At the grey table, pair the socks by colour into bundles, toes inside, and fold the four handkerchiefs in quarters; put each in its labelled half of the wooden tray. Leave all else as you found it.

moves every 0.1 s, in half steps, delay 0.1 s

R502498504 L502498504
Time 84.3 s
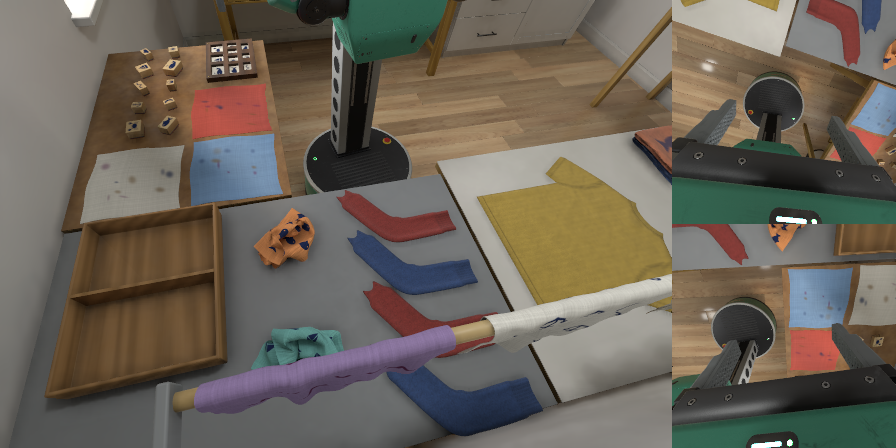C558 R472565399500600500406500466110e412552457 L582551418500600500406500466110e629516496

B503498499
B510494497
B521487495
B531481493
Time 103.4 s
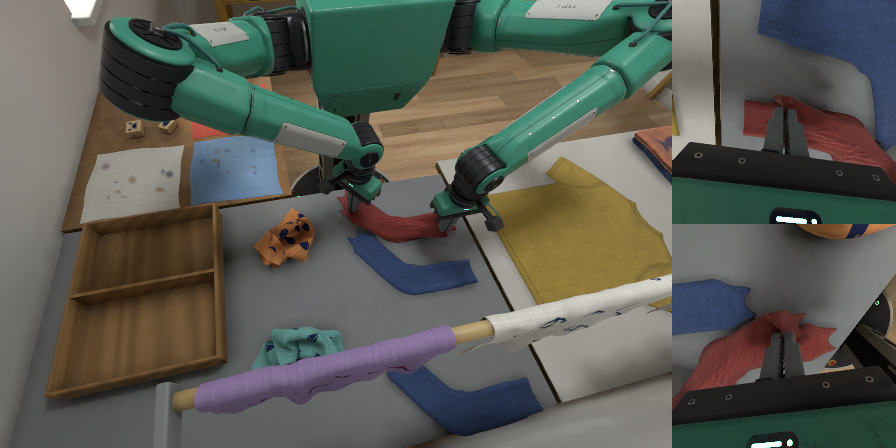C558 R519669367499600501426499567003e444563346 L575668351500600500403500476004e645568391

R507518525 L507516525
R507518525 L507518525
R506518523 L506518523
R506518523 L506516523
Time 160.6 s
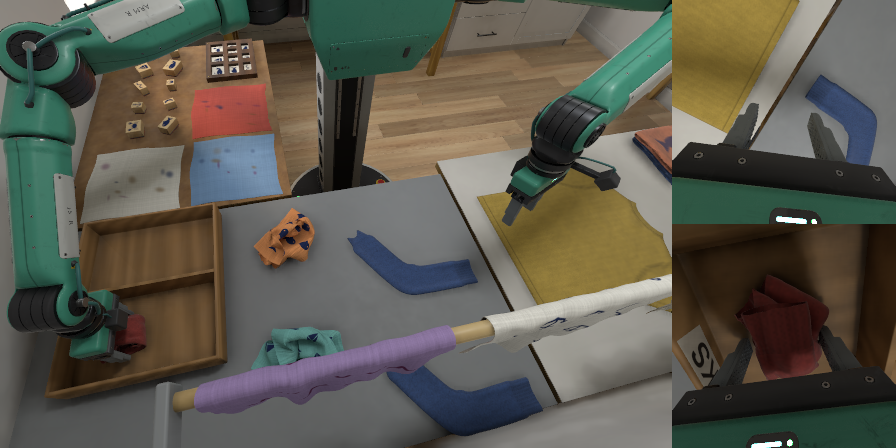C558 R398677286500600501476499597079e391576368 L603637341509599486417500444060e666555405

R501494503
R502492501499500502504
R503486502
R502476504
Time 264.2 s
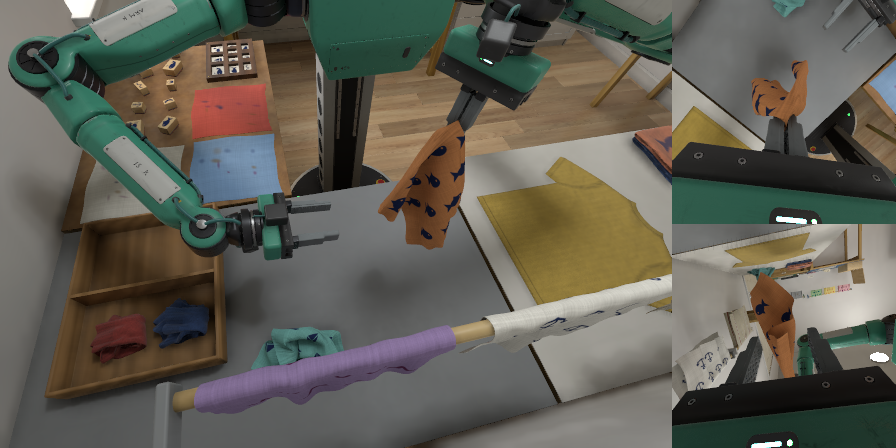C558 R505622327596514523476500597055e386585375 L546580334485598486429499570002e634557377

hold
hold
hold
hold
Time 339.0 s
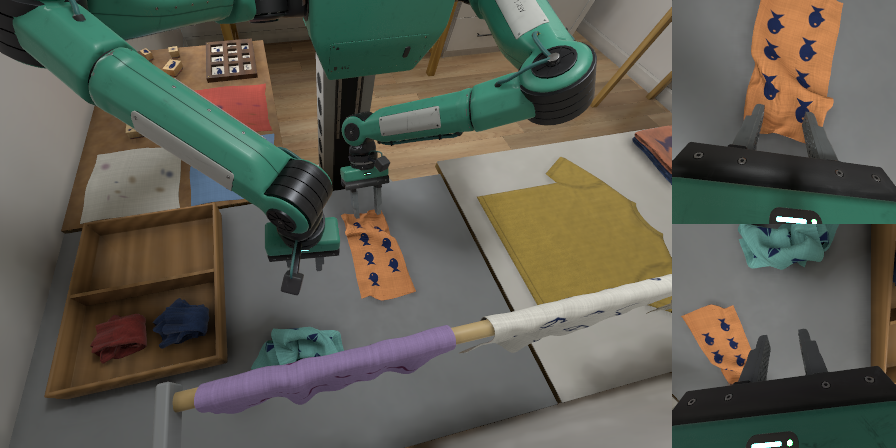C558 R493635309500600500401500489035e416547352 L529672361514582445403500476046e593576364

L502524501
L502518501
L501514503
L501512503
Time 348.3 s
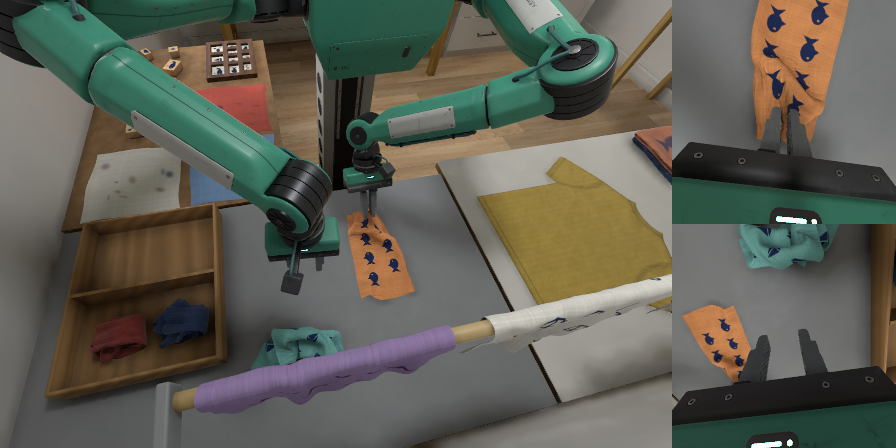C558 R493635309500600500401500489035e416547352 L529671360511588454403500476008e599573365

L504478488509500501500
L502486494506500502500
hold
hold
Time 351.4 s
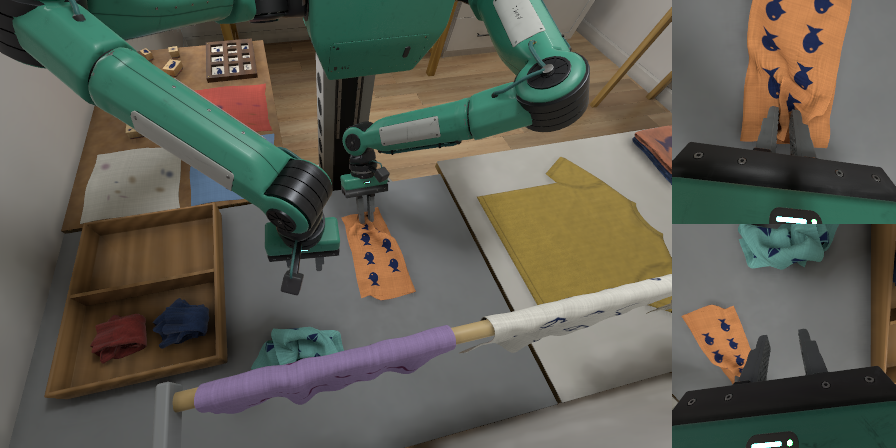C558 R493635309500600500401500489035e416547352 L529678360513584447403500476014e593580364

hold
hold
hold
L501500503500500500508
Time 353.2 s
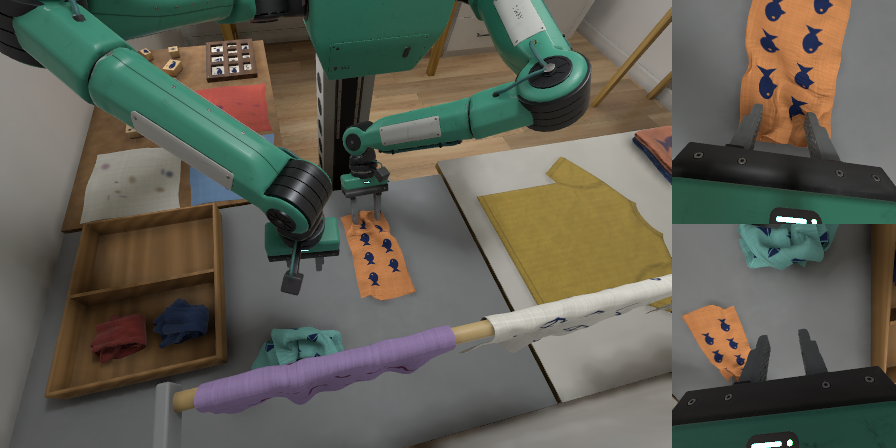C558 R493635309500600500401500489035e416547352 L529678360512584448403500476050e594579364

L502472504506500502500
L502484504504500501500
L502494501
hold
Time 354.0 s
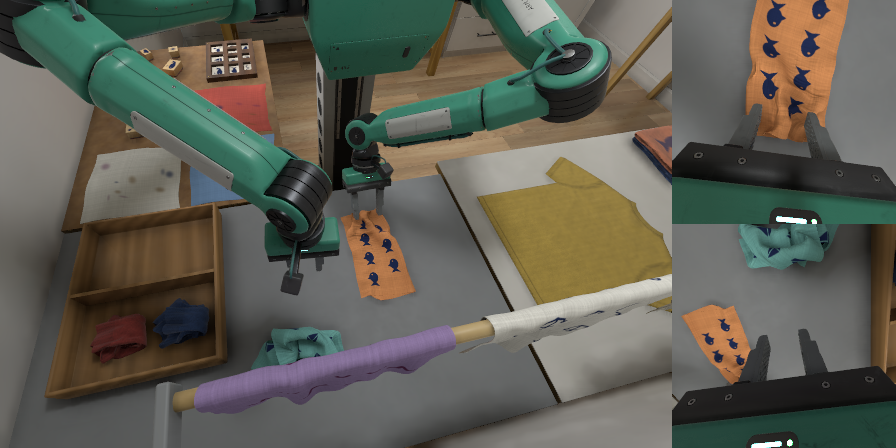C558 R493635309500600500401500489035e416547352 L529672362511589456403500476047e598575365

L505514511517500504500e518504502
L501514506511500502500
L499514504506500502500
L499514504
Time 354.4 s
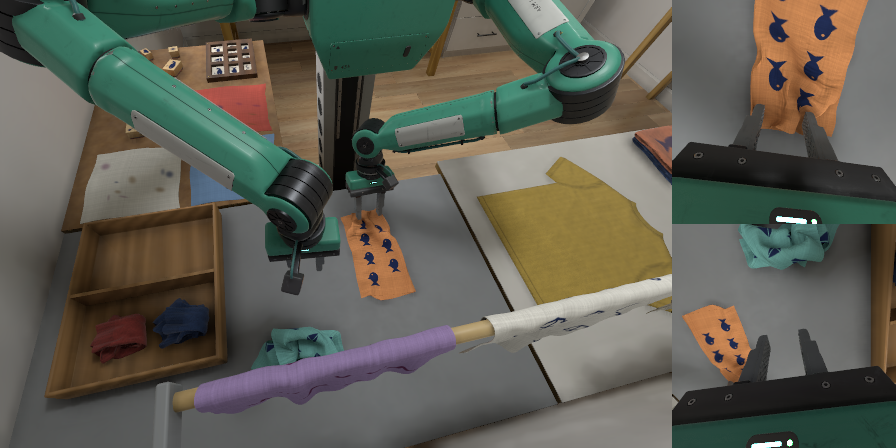C558 R493635309500600500401500489035e416547351 L530676364508595469403500476046e603576365

L502512504
hold
L502502501
hold
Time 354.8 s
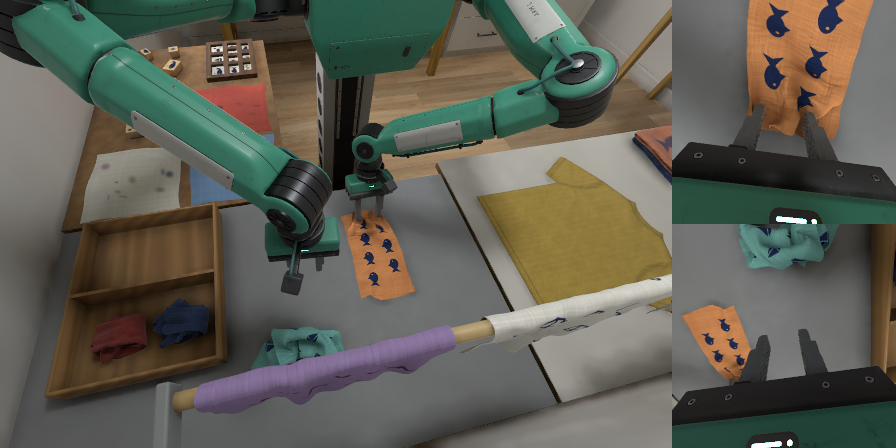C558 R493635309500600500401500489035e416547351 L530679364507595470403500476046e603578365

hold
hold
L502498501500500500507
L497498501
L494500501500500500508
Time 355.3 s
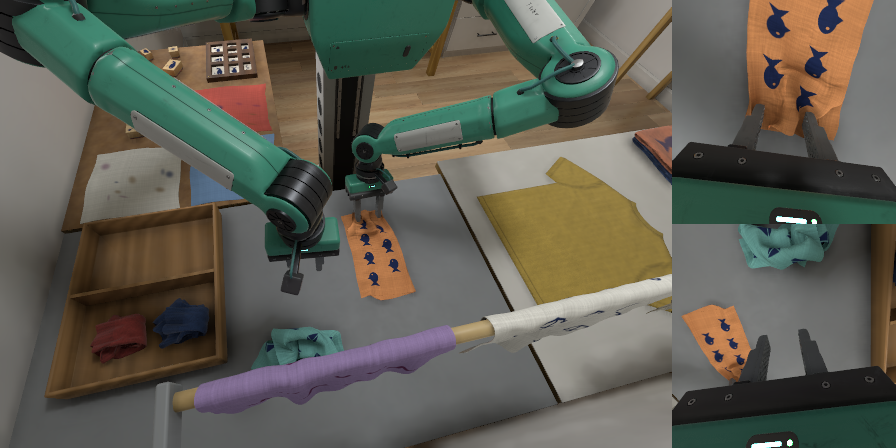C558 R493635309500600500401500489035e416547351 L530679364507595470403500476046e603578365

L493500500
L493498500500500500507
L493498500
L493500500
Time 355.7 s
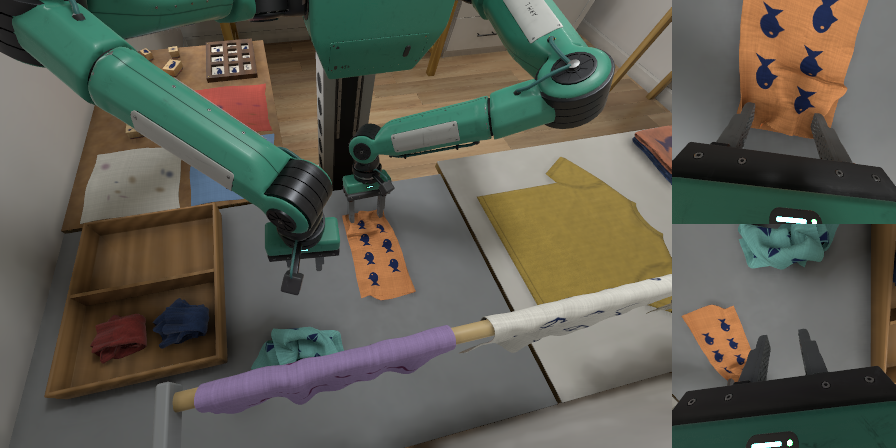C558 R493635309500600500401500489035e416547351 L529679364508595470403500476068e601579365

hold
hold
hold
R501504513503510502500 L503476502502498501500
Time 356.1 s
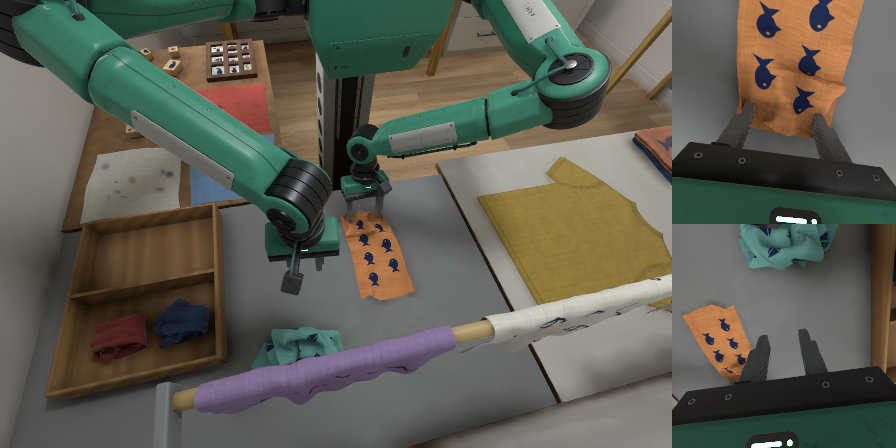C558 R493635309500600500401500489035e416547351 L527679363508595470403501476068e600579365

R500510524509520501500 L504454501503494502500
R500510529510524500500 L507456500503492502500
R500510529510524500500 L509468501504490501497
R502512528510524500500 L511476502506486502497
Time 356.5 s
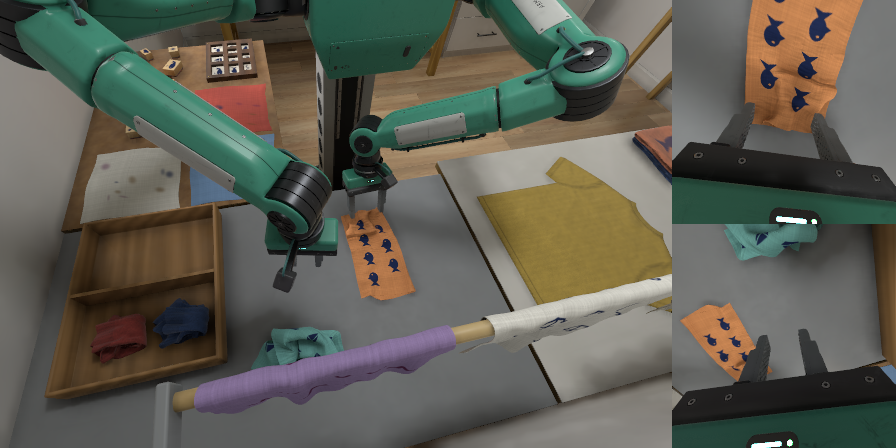C558 R492637313500600506400500503035e416548351 L528671363508596473404500472067e603574365

R502514528511524498503 L513478502509482504500
R504514529511524498500 L518480502511480505500
R505512528511524498500 L519482504511476505495
R505512528512524496500 L523482506511474505500
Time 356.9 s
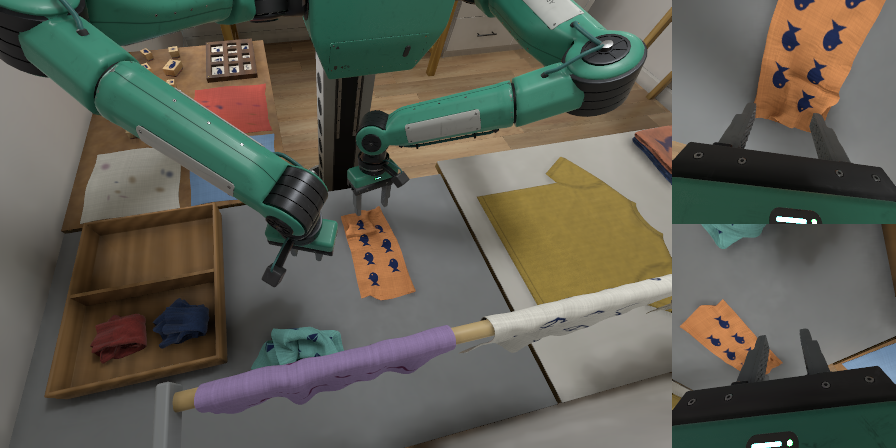C558 R493641318502599514402500519038e414550351 L531667363508598480408500460065e608573366

R507512529512524496500 L523484506513472506497
R507514529512524496500 L524486504514470507500
R510514528511524495500 L524486504515468510497
R510514528509524494500 L524486504514468512500
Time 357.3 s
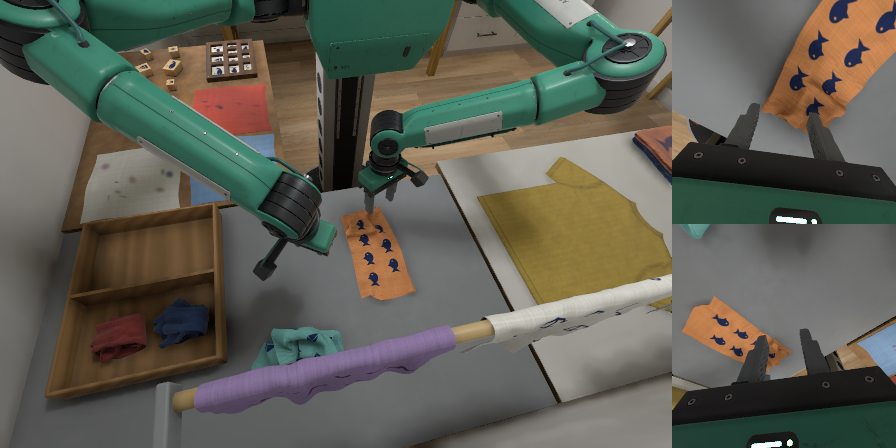C558 R494644324508597522407499537038e413553352 L535664364506599491419500441057e617573368

R510514528509524494500e492510504 L524488504514468512496
R508514530512524494500 L521490505513468513500e545510519
R511514530510524492500 L520492506513468513500e547508520
R511516530507524493500 L517492504510468514500
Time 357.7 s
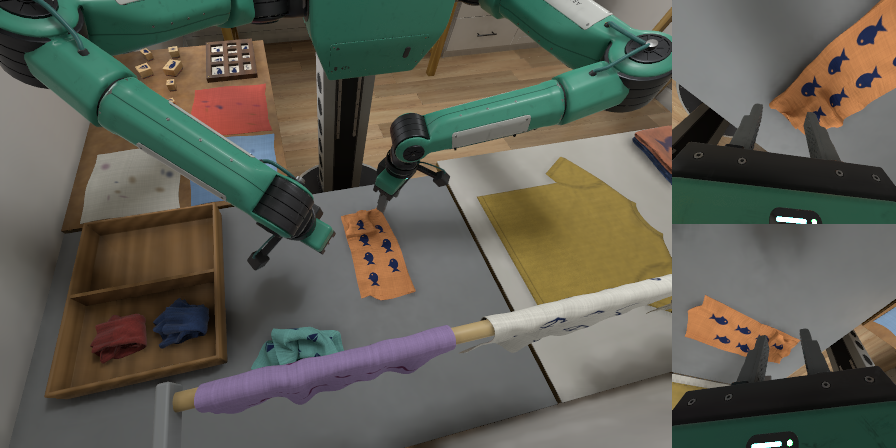C558 R496648331519594528417500556038e410556353 L541661365496600503439500421050e628575373

R511516530507524493503e485526507 L514494505510468514496
R513514531507522493500e485526507 L511496505509470516500
R513516531507522493500 L508498503507470515500
R516516530506522495500 L504498501507472515500
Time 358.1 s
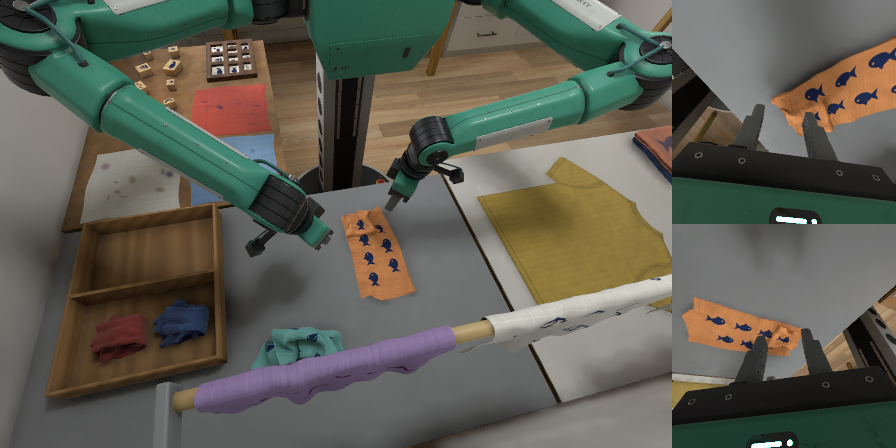C558 R498652337528591529429500570041e406560356 L543660366483598508460500408046e638578378

R517518531505524493500 L502500501506474516497
R520516531505524493500e487528508 L501502503503474517500
R522516532505522493500e487538508 L499502504503474517500
R523518533503522492500e491530506 L501504503503474517500
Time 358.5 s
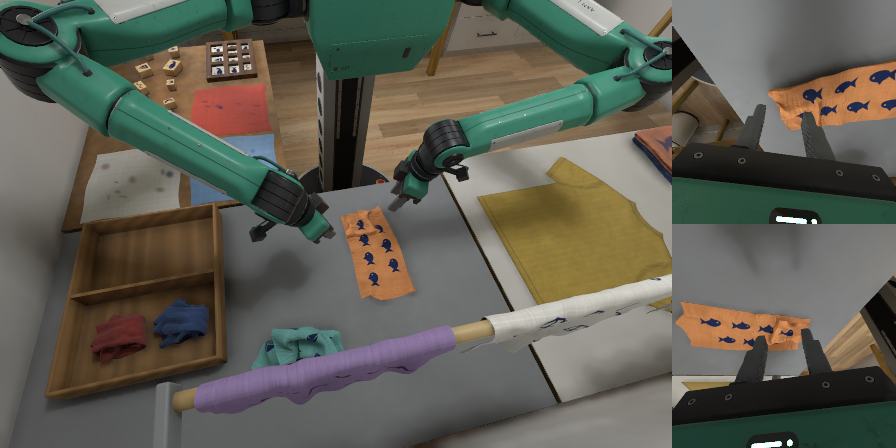C558 R502656344538589527442499582041e403564357 L543661366470595506480500402043e645583383

R525518534503522492500e500516500 L501506503503474517500
R528518534503522492500 L499508504502474518500
R531518533503522492500 L499508504500474517497
R531520536502522494500e503522495 L498508503500474517500
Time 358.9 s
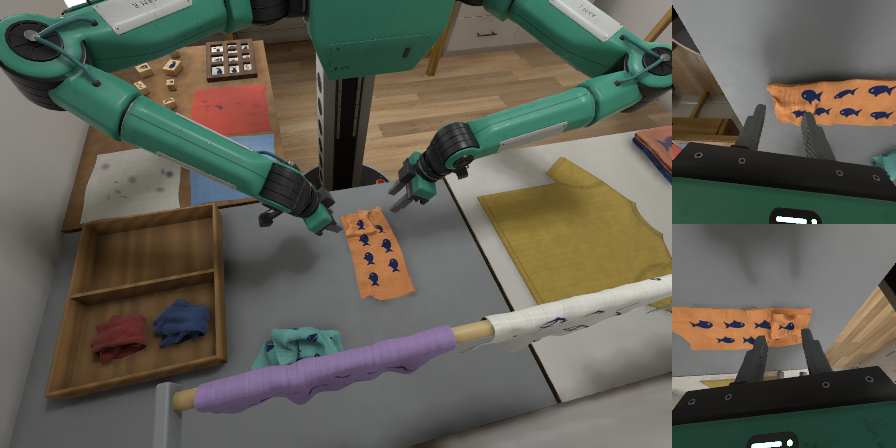C558 R507660351547585522457500590041e401569358 L543662366457590500500500400041e652589390

R531520536502522494500 L496510502499474519500
R532518534502522494500e507530493 L496512502498474518500e512522521
R531518533502520494500e506536495 L496510502496476517500e517528529
R520510521501512496500e504526498 L498506503498486511500e512530525
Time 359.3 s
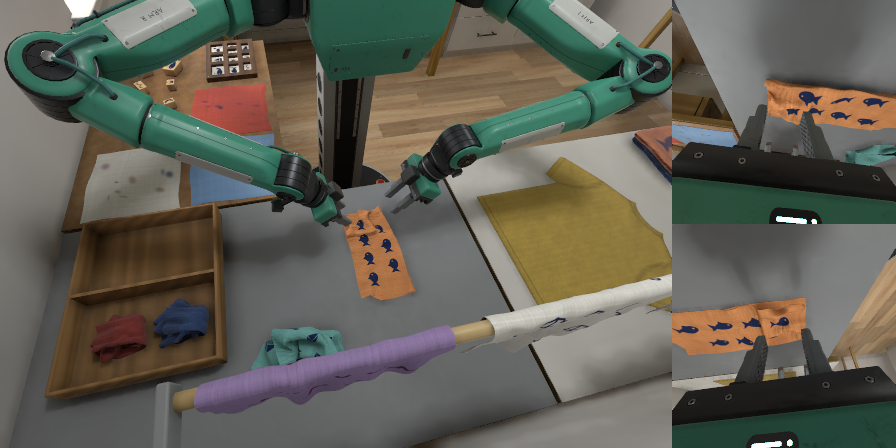C558 R513665358553583516471500596041e402574357 L542665366447584491517501402040e657595396

L499502504
R501500503
hold
hold
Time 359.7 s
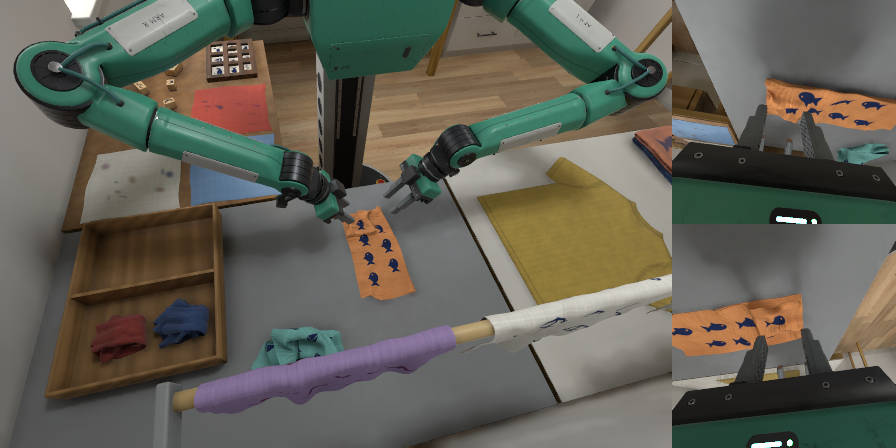C558 R516666360556582514476500597041e403577357 L542666366444582487524501403040e658599399

hold
R499518504500500500497 L486520503
R498538506 L472540502500500500497
R498542503 L473542504
R498534503 L483532503
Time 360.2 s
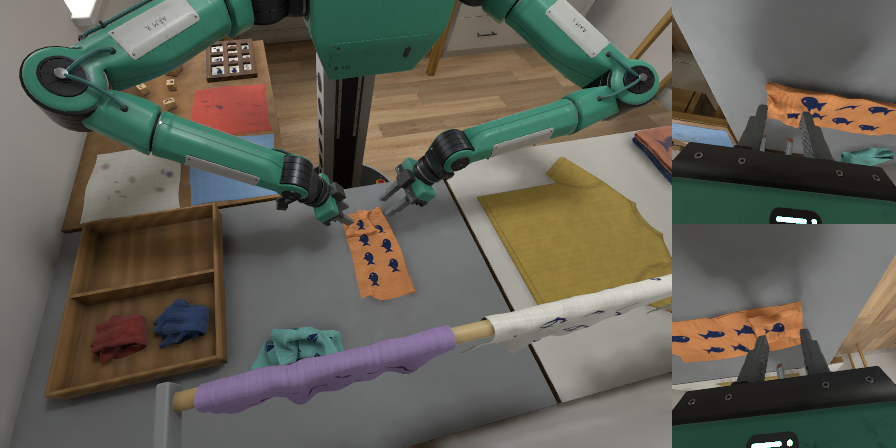C558 R516669361556582514476500597038e403580357 L540669366444582487523501403039e655603398

R499526504 L493526503
R501520503 L498522503
R501516503e510504492 L501516503
R501512503 L502512501
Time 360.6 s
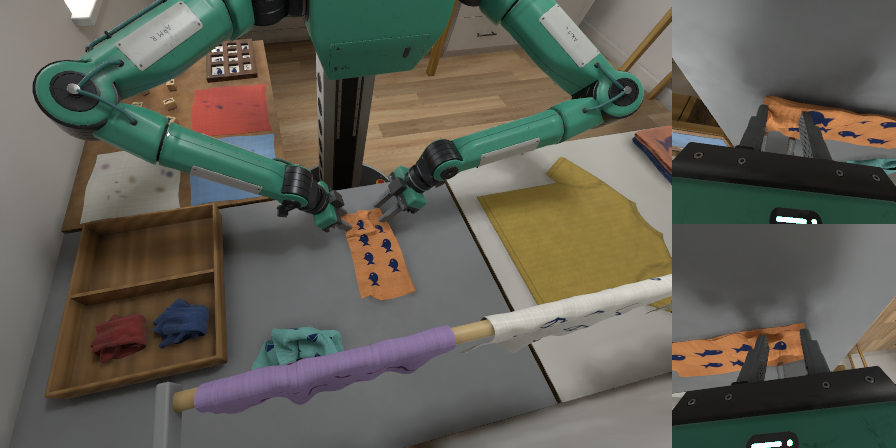C558 R515677361556582514476500597038e405584356 L536677366444582487523501403037e653608397

R502506501
hold
hold
hold
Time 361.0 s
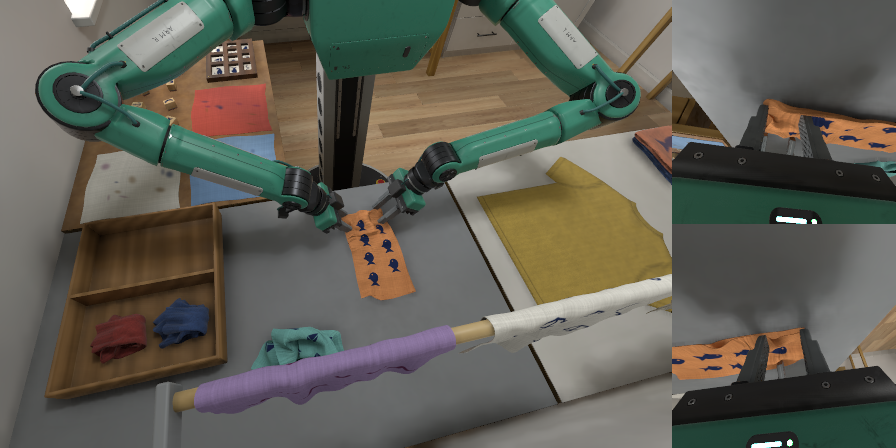C558 R515678361556582514476500597037e405584356 L536678366444582487523500403037e652608397

R501506503501500503494 L501500503500498500495
hold
R501504503 L502500501500500500500
R501504503500500500500
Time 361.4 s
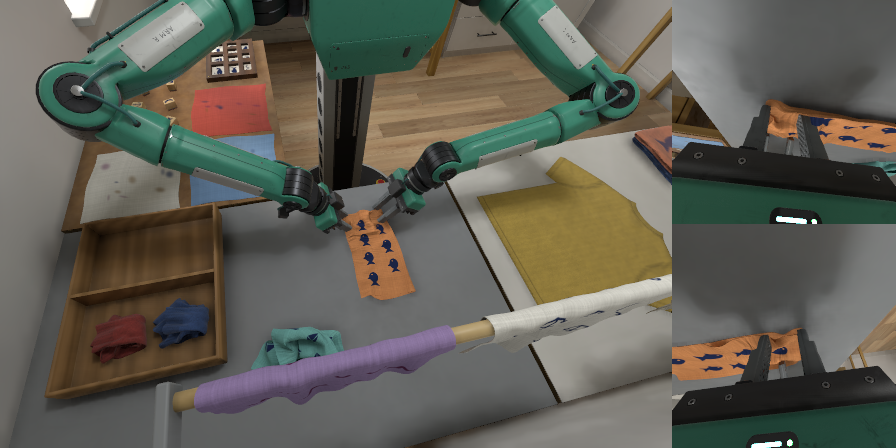C558 R515678361556582514476500597032e405584355 L536678367444582487524500403032e652609398

hold
R501504503500500500495 L502500501500500500494
hold
hold
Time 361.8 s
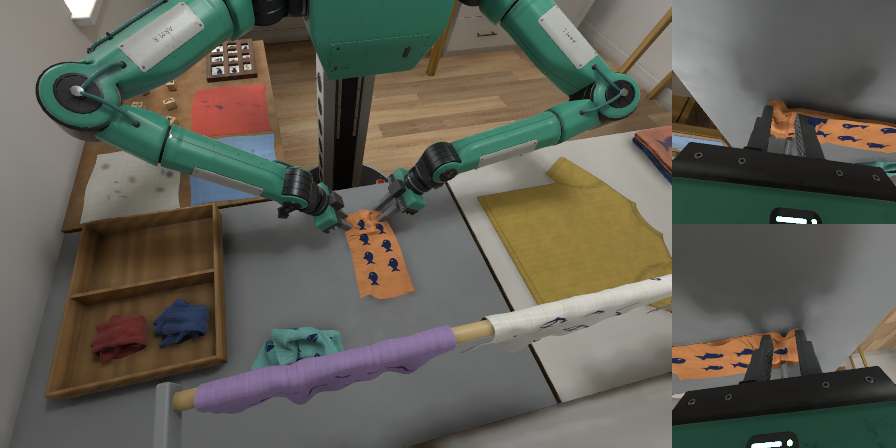C558 R515678361556582513476500597027e405584356 L536678366444582487524501403026e653609398

R499504502501500503494 L502500501500500500494
Le497492493
hold
hold
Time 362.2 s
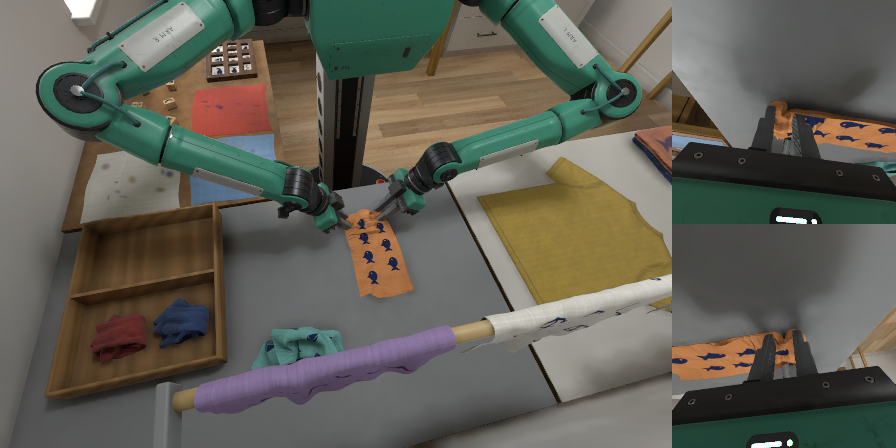C558 R515678361556582514476500597021e405584356 L536678366444582487524501403021e653608397

R499504504500500500494 L501500503498500499495
hold
hold
R501504503501500503495 L500500500501500498494
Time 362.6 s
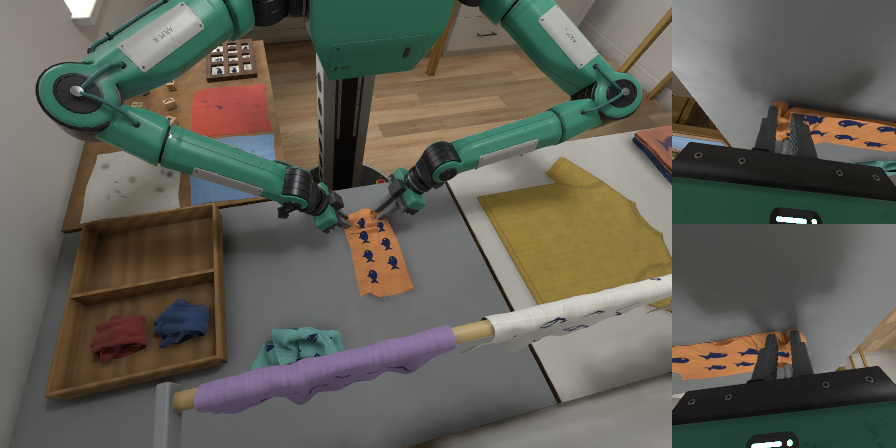C558 R515678361556582513476500597015e405584356 L536678367444582486524500403016e653608397

hold
hold
R499504502500500500497 L502500501500500500497
R499504502500500500497
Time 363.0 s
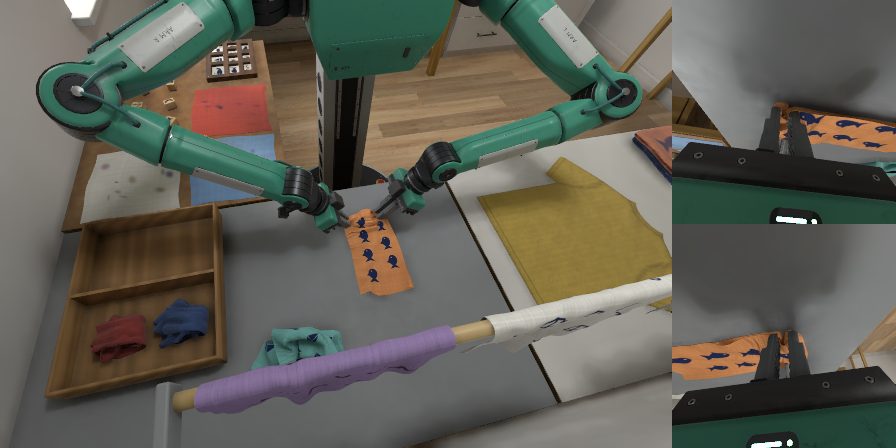C558 R515678361556582513476500597006e405584356 L536678366444582487524500403005e652608397

R499504504502500501497
hold
L501500503
R499504502499500502505
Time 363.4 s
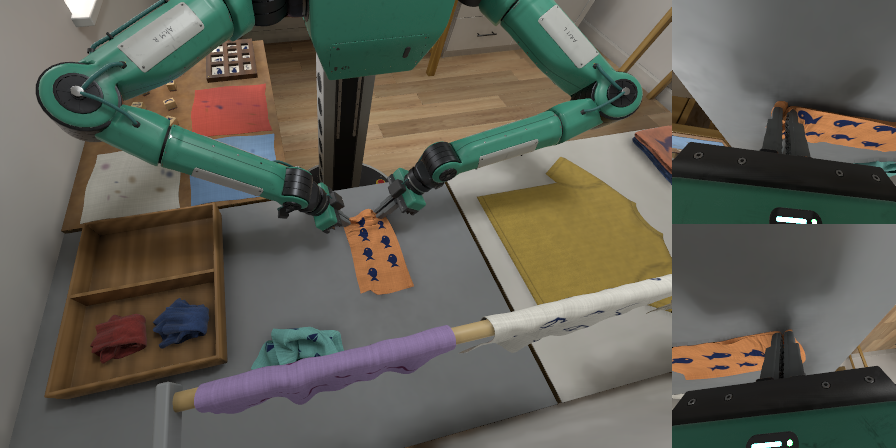C558 R515678361556582514476500597002e405584356 L536678366444582487524500403005e652608397

hold
hold
R499504502502500501495 L502500501500500500495
hold
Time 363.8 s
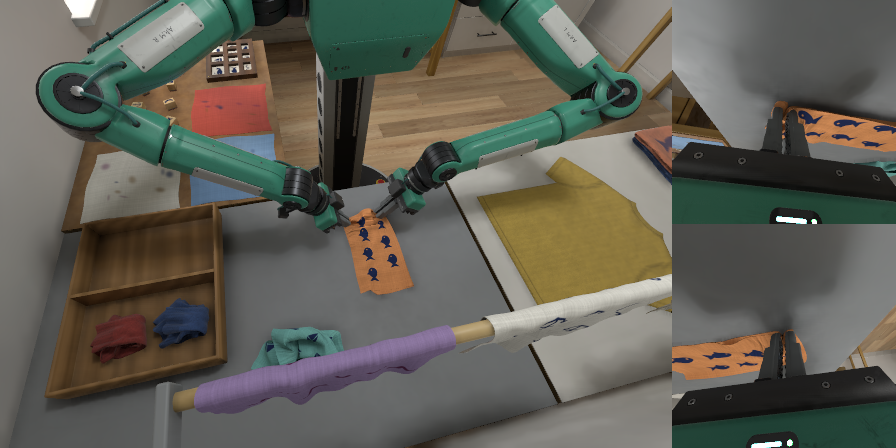C558 R515678361556582514476500597004e405584356 L536678367444582487524500403005e652608397

hold
R499504502499502502500
hold
hold
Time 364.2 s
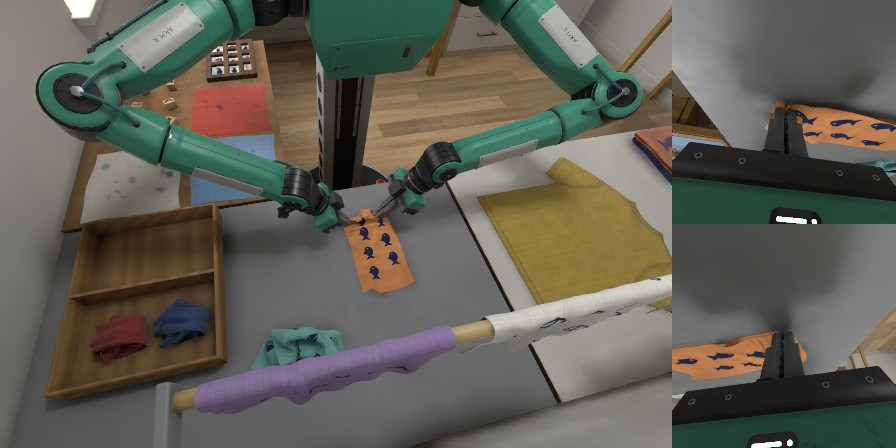C558 R515678361556582514477500597002e405584356 L536678366444582487524500403002e652608397

hold
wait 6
R500494500 L500490500
R499486497 L502482497
R501480496 L503478495
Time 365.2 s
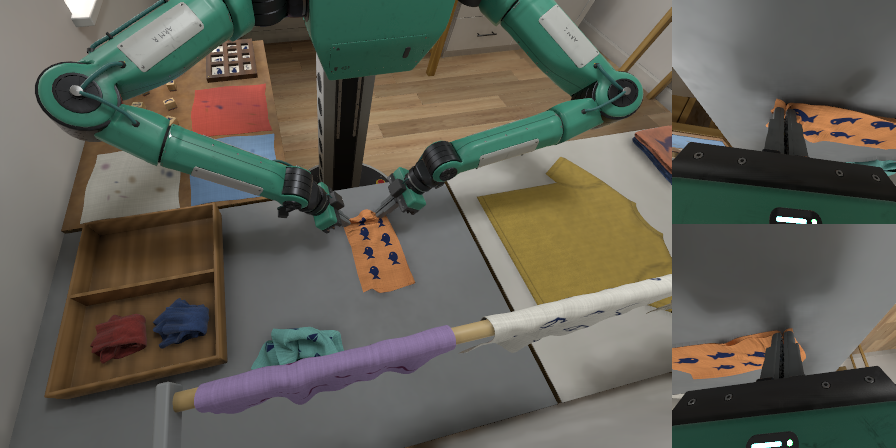C558 R515677360556582513477500597002e405584356 L536677366444582487524501403002e652607397

R499478497 L504478498
R499478497 L504478498
R501478496 L504480498
R502480497 L504480498
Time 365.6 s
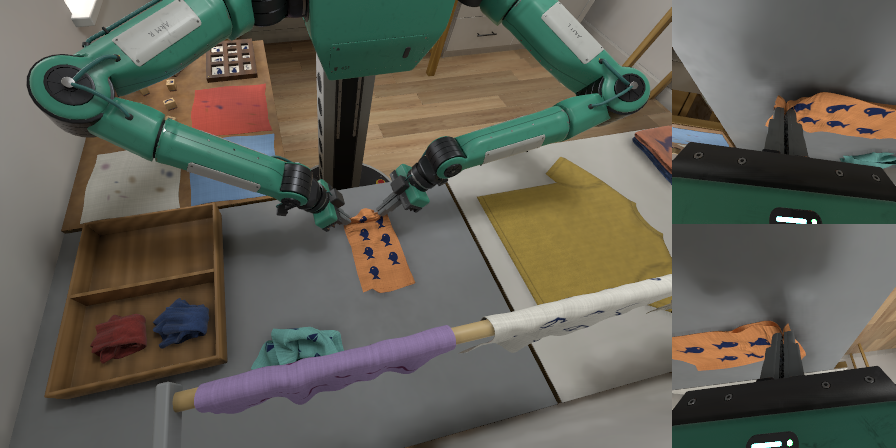C558 R515673359556582513477500597002e404581356 L537673365444582487524500403002e653605396

R501482498 L504480498
R498488499
Re505492496 L502496501
R499498502
